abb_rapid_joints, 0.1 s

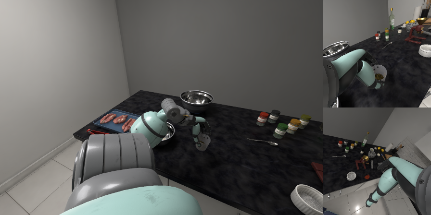R joints 136 17 -84 91 -82 98 -104, 453 10 500, 0 0 -100, 100 0 0, 96, tips 15 -12 123, 21 106 124, 4 106 125, -13 107 122. L joints -14 36 42 140 54 -90 37, 383 403 134, 21 -34 -92, -91 -40 -6, 46, tips 15 -16 124, 21 -76 125, 4 -76 125, -12 -70 121. Torso joints 471. Camera 80 85 532, 29 81 -50, 94 -35 -1
T_ROB_R: MoveAbsJ [136.2,16.7,-84.5,91.5,-81.7,97.9,-104.3], vmax, fine, tool0;
T_ROB_R: g_MoveTo 96.0;
T_ROB_R: Set_thumb [14.9,-12.0,123.1];
T_ROB_R: Set_index [21.1,105.6,124.2];
T_ROB_R: Set_middle [3.9,106.3,125.3];
T_ROB_R: Set_ring [-12.6,106.7,121.6];
T_ROB_L: MoveAbsJ [-14.4,35.7,41.7,139.9,53.9,-89.9,37.3], vmax, fine, tool0;
T_ROB_L: g_MoveTo 45.6;
T_ROB_L: Set_thumb [15.1,-15.5,124.4];
T_ROB_L: Set_index [21.3,-76.3,124.8];
T_ROB_L: Set_middle [3.7,-76.0,125.0];
T_ROB_L: Set_ring [-12.2,-70.4,121.5];
Set_torso [471.0];

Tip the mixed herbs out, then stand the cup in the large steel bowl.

T_ROB_L: MoveAbsJ [-17.2,37.2,47.3,140.0,51.5,-91.0,34.3], vmax, fine, tool0;
T_ROB_L: g_MoveTo 30.7;
T_ROB_L: Set_thumb [15.2,-26.6,123.2];
T_ROB_L: Set_index [21.1,-70.2,124.0];
T_ROB_L: Set_middle [3.9,-71.0,124.0];
T_ROB_L: Set_ring [-12.3,-70.3,121.5];
